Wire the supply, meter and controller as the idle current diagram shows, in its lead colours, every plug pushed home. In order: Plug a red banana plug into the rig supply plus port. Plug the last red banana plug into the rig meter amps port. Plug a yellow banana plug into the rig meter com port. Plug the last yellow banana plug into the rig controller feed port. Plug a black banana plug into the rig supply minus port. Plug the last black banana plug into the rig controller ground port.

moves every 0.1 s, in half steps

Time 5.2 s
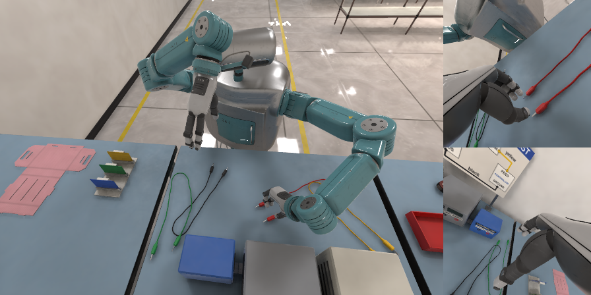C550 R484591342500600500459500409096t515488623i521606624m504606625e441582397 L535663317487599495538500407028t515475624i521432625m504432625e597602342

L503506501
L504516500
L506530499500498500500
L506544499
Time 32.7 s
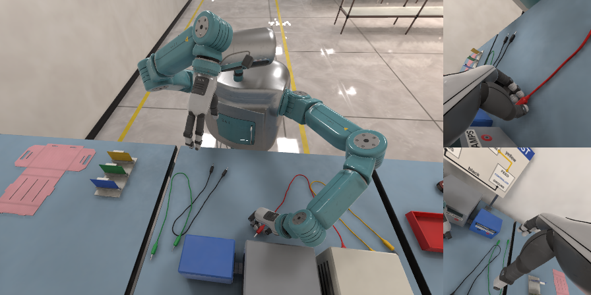C550 R484591342500600500459500409096t515488623i521606624m504606625e442582397 L526679307491599489573499431014t515467624i521439626m504439625e595613339

Lt500496500i500506500m500505500
Lt500501500i500502500m500505500
Lt501492498i500506498m500502499
Lt502483494i499511496m500504498
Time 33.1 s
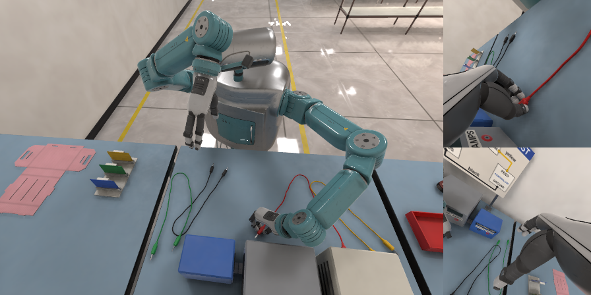C550 R484591342500600500459500409096t515488623i521606624m504606625e442582397 L526679307491599489573499431010t515467625i521442626m504442626e595613339

L500498500t502475490i499515493m500505496
L500484500i499514494
L498466501500498500500t502477491i499516494m501507497
L495438504500484500500m501508497
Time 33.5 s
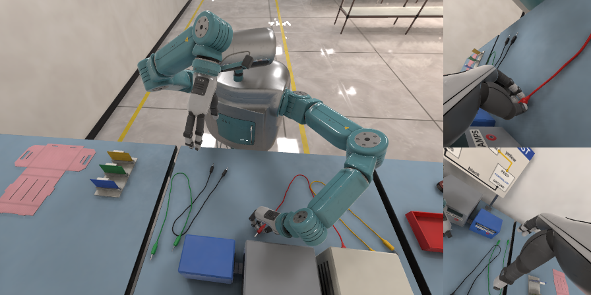C550 R484591342500600500459500409096t515488623i521606624m504606625e442582397 L526676307491599489573499432007t515464624i522442626m504441625e595611339

L492420508500470500500
L488440512501452502500
L485476515501438502500
L484504514500438500500
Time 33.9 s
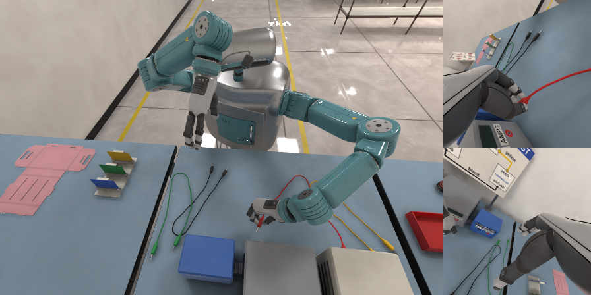C550 R484591342500600500459500409096t515488623i521606624m504606625e442582397 L523664309494599487591500459007t515465624i522443626m504441625e602604344

L486514508500446500500
L490520502501462502500
L493520499501478502500
hold
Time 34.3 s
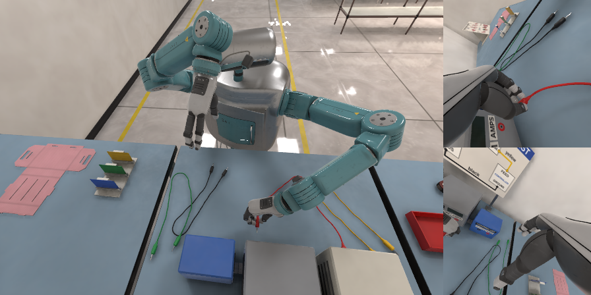C550 R484591342500600500459500409096t515488623i521606624m504606625e442582397 L521668310498599486599500487007t515465624i522443626m504441625e604601347

L500504500500498500500
hold
L500500500
L499500498
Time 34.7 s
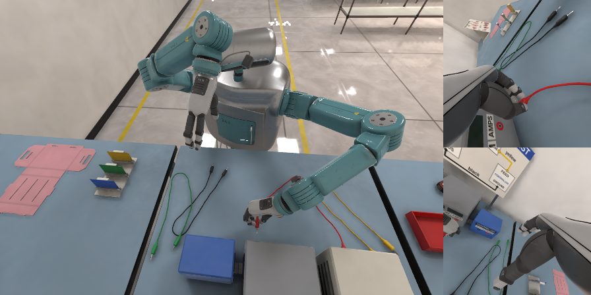C550 R484591342500600500459500409096t515488623i521606624m504606625e442582397 L521668310498599486599500488007t515465624i522443626m504441625e604601347

L499500487502496499500
L498498477502494499500
L497498469502494499500
L497500469502494499500t504478491i498516493
